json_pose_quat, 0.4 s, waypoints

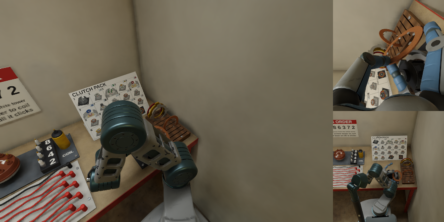R 424 -158 1009, 26 -90 -36, 35 43 -83, 0, tips 0 -7 156, 98 0 155, 0 8 157, -97 0 156. Base. Camera 4 107 1564, 57 -51 -64, -66 -75 0
{"arm": {"position": [0.424, -0.158, 1.009], "rotation": [0.213, 0.080, 0.820, -0.526], "gripper": 0.000, "thumb": [0.000, -0.007, 0.156], "index": [0.098, 0.000, 0.155], "middle": [0.000, 0.008, 0.157], "ring": [-0.097, 0.000, 0.156]}, "base": [0.000, 0.000, 0.000]}

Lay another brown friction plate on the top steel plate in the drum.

{"arm": {"position": [0.443, -0.105, 0.993], "rotation": [0.202, -0.119, 0.747, -0.622], "thumb": [0.000, 0.025, 0.129], "index": [0.097, 0.000, 0.156], "middle": [0.000, -0.037, 0.110], "ring": [-0.097, 0.000, 0.155]}}
